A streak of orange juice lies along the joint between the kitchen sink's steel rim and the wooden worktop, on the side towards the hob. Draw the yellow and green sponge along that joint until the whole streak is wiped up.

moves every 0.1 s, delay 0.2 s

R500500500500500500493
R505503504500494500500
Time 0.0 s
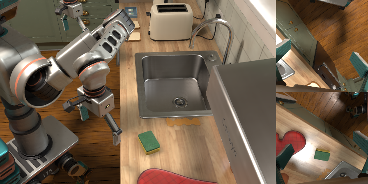C544 R467685394500600500425500566144e479633476 L416691555500600500425500566144e349639604

R514509510500486500486
R526516519500477500500
R537523528500473500492
R545527534500471500500
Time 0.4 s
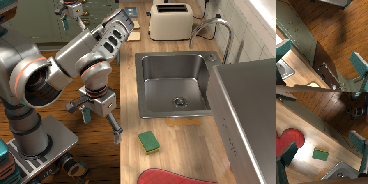C544 R469687396500600500420500560130e479633478 L416691555500600500425500566144e349639604

R550531538500470500492
R552532539500470500500
R553533540500470499493
R553534540500470499500
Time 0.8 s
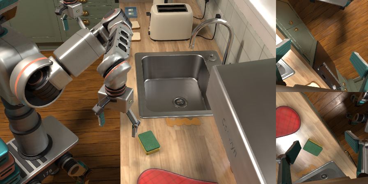C544 R482695406499600500405499532114e476638488 L416691555500600500425500566144e349639604

R553535540501470499492
R549538537501470499500
R543540532501470499493
R533540525501471499500
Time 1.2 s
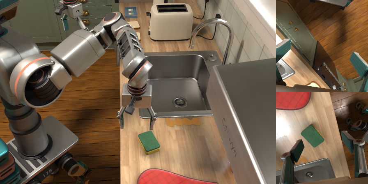C544 R499706419499600499400499500099e474647498 L416691555500600500425500566144e349639604

R522537517500471499500
R512528509500476499500
hold
R502507501
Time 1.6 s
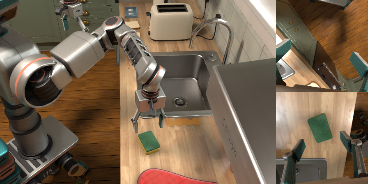C544 R509718427499600500405499469092e473654503 L416691555500600500425500566144e349639604

hold
hold
hold
R499510499
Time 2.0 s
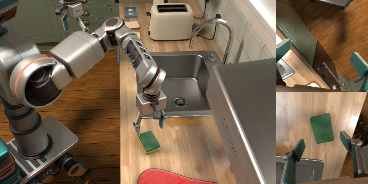C544 R509721427500600500408500460092e473655503 L416691555500600500425500566144e349639604

R499521497
R498531497500499500500
R499535497
R499536498
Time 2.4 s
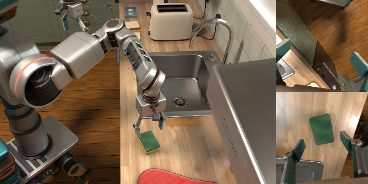C544 R509724427500600500408500460092e473657503 L416691555500600500425500566144e349639604

R499534498
R500529499
R500522499
R500513500
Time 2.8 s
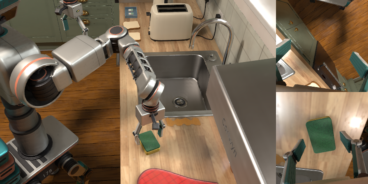C544 R509735426500600500409500459092e475665503 L416691555500600500425500566144e349639604

hold
hold
R500501500500500500460
R500501500500500500460
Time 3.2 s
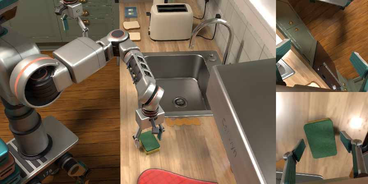C544 R509739426500600500409500459092e476670504 L416691555500600500425500566144e349639604

R500500500500500500460
R500500500500500500465
hold
hold
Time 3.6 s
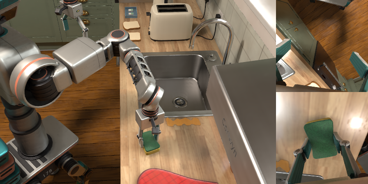C544 R509739426500600500409500459055e476670504 L416691555500600500425500566144e349639604

hold
hold
R501491502500502500500
R503481506500505500500
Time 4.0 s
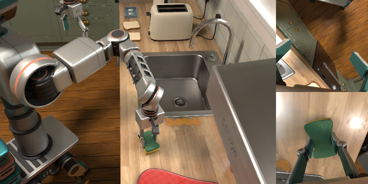C544 R509739426500600500409500459045e476670504 L416691555500600500425500566144e349639604

R509476516500508500500
R515477527500511500500
R520486537500513500500
R523493542500514500500
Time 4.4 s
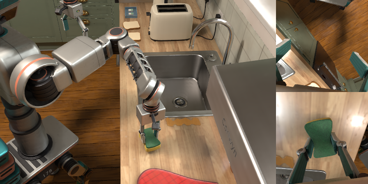C544 R510734429500600500407500464044e475667505 L416691555500600500425500566144e349639604

R523498544500514500500
R523500544501514500500
R520505538501514500500
R516509531501514500500
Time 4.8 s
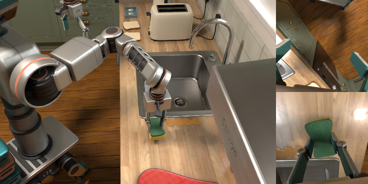C544 R517732441500600499402500478044e469670510 L416691555500600500425500566144e349639604

R511509519
R506506510
hold
hold
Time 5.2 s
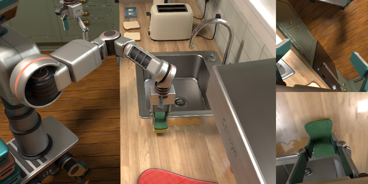C544 R522734451500600500400500491044e466676514 L416691555500600500425500566144e349639604

hold
R500500500
R500501500
R500506501
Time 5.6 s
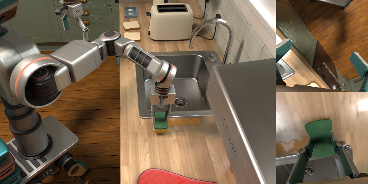C544 R522734451500600500400500492044e466677514 L416691555500600500425500566144e349639604

R501512502500501500500
R501518503
R503519504
R508515505
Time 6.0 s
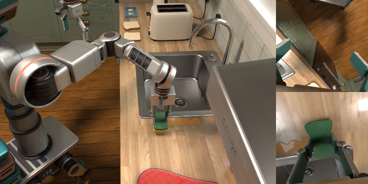C544 R522736452500600500400500493044e466678514 L416691555500600500425500566144e349639604

R516508506
R526505505
R535504504
R541503503
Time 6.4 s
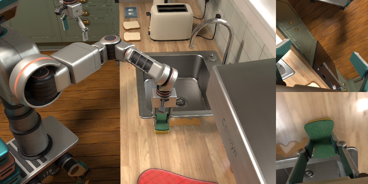C544 R524740453500600500400500493045e466682514 L416691555500600500425500566144e349639604

R544502503
R545502503
R545502503
R544503503
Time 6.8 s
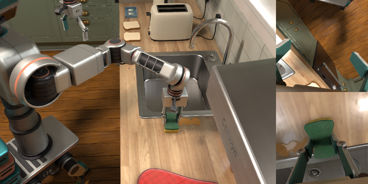C544 R536740454499600500400499493045e471684509 L416691555500600500425500566144e349639604

R544502503
R544502503
R545502503
R545502503
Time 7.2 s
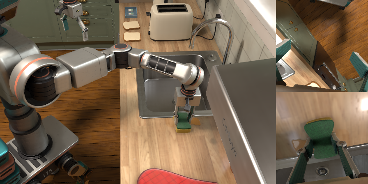C544 R549740455499600499400499493045e478685501 L416691555500600500425500566144e349639604

R544502503
R545502503
R543501502
R534494498
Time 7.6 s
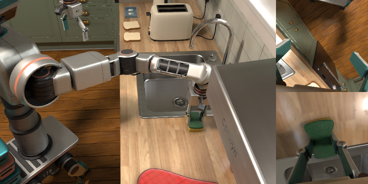C544 R563740456499600499400499493045e486685490 L416691555500600500425500566144e349639604

R522485493
R506477484
R493472477
R481474472
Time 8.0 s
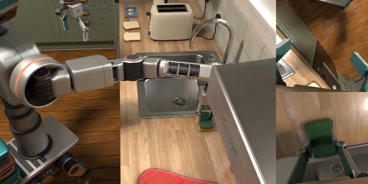C544 R573738456499600500400499493045e492683477 L416691555500600500425500566144e349639604

R473480471
R467486472e491488523
R465490474
R473493481
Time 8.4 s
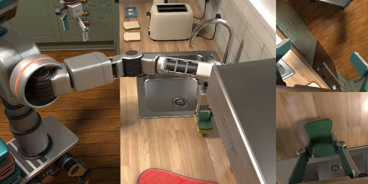C544 R568730447501600500400501493044e491679479 L416691555500600500425500566144e349639604

R483497489
hold
hold
hold
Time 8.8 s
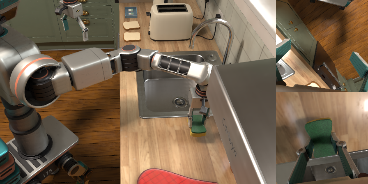C544 R560728441501600500400501493044e489676485 L416691555500600500425500566144e349639604

hold
R487500496500496500500
R473501493500493500500
R457501488500490500500
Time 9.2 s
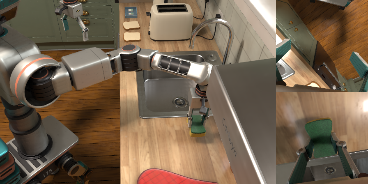C544 R560728441500600500400500493044e489676485 L416691555500600500425500566144e349639604

R446502486500489500500
R440503484499489501500
R437503483499489501500
R435503483499488502500
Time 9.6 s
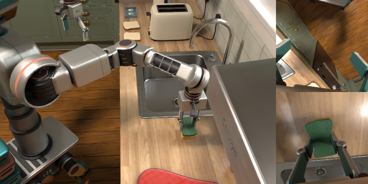C544 R547729437501600500401501483044e485674491 L416691555500600500425500566144e349639604

R435503482500488502500
R435503483500488502500
R437506483500489501500
R446514486500490501500
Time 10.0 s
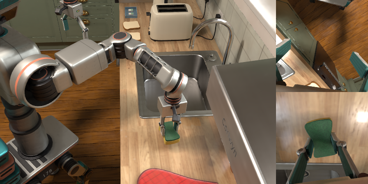C544 R528730432501600500404501471044e479670500 L416691555500600500425500566144e349639604

R457523489500492501500
R472526492
R485525496499497501500
R494516498
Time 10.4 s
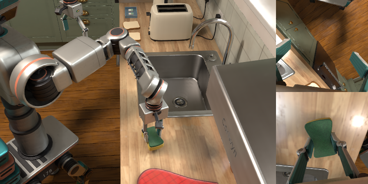C544 R511734427501600500408501461044e476667503 L416691555500600500425500566144e349639604

hold
R499503500500500501500
hold
hold
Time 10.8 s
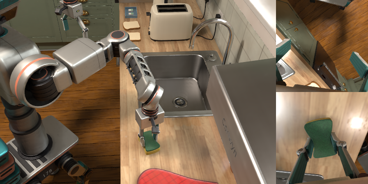C544 R509739426500600500409500459045e476671504 L416691555500600500425500566144e349639604

hold
R500501500500500500540
R500501500500500500540
R500501499500500500540
